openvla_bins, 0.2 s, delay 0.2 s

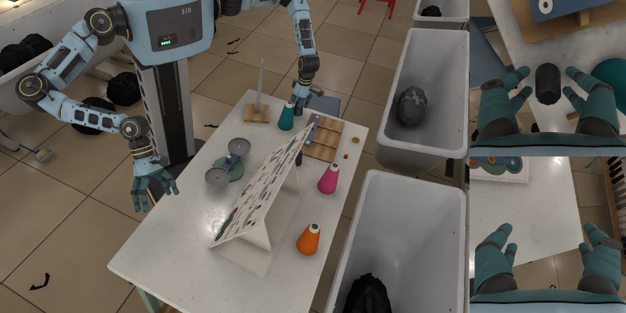R -231 127 966, 25 95 19, -55 30 -78, 106, tips 18 -61 131, 19 61 131, -19 61 131, -19 -61 131. L 283 -217 1431, -3 67 74, -59 58 -55, 52, tips 19 34 131, 19 -34 131, -19 -34 131, -19 34 131. Base. Camera 942, 3 -67 -74

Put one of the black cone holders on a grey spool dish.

128 128 128 128 128 128 241 128 128 128 128 128 128 128 128 128 128 128 128 128 128 128 128 128 128 95 128 124 128 128 132 128 128 132 128 128 124 128 128 128 128
